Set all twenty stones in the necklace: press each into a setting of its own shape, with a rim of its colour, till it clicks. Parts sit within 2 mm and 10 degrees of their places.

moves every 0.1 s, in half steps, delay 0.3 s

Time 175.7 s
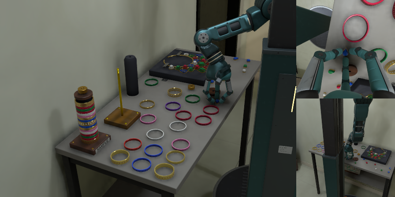C529 R560678566501600500423500563020t500482652i516509653m483510652e605592582

Rt500503498i495497497m505497497
R503504501t500506496i491495495m509495495
hold
hold
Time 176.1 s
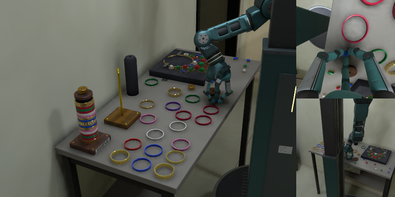C529 R559678566500600500423500564014t500486653i514508653m486508653e605592582

R501474502500502500500m507496496
R501446504500508500500
R490430521500528500500
R482430541500550500500
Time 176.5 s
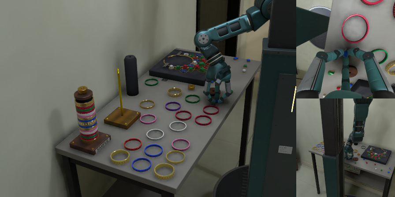C529 R559678566500600500423500564013t500486652i513507652m486508652e606592582

R471452564500570500500
R464478581500582500500
R458492587500586500500
R456498588500584500500
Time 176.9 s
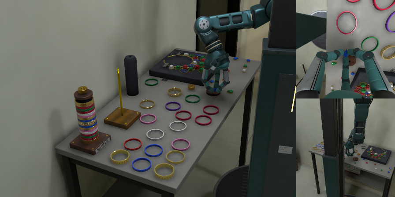C529 R557664572500600500442500582013t500486652i513507652m486508652e612594586

R458500587502582499500
R458500587502582499500
R458498587501580502500
R460500586501576502500
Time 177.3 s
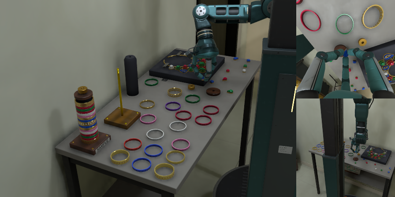C529 R548663590500600499501501600013t500486652i513507652m486508652e610593591

R458500587501572502500
R459500584503564501500
R466502570503550501500
R476502550501536502500
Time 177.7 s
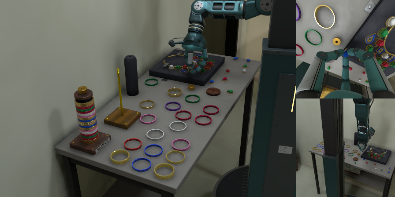C529 R539662609501600499556500583013t500486652i513507652m486508652e606591597

R488502525501520502500
hold
R502500499
hold
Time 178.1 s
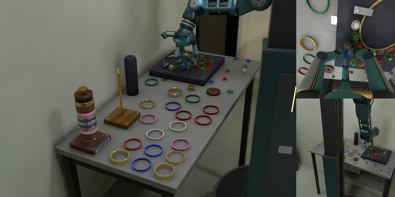C529 R532663622500600499580500559013t500486652i513507652m486508652e602589602

hold
hold
R502516499
R502530499
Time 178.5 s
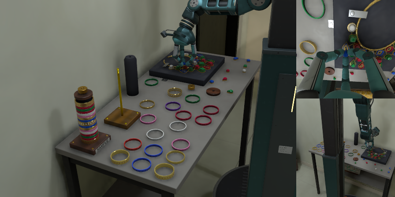C529 R532663623500600500581500559013t500486652i513507652m486508652e603589601

R500530500
R500520500
R500514500
R500512500
